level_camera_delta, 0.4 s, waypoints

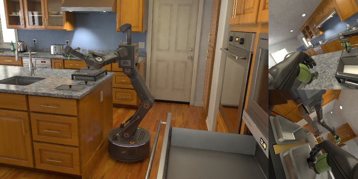R -526 468 2649, -23 85 -47, 36 -38 -85, 21, tips 15 29 124, 24 63 125, 6 67 125, -10 43 56, -22 42 51. L -644 307 2234, -13 79 59, 43 59 -69, 19, tips 15 -30 124, 21 -64 125, 4 -64 125, -13 -64 121, -28 -66 109. Base. Camera 1487, 1 27 96, 100 -2 0

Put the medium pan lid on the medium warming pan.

R499502500500500500485t501512497i499494498m500494498r500500500l501500500 L500500500500500500505t500505501i501493502m500496502r500502499 B500500500
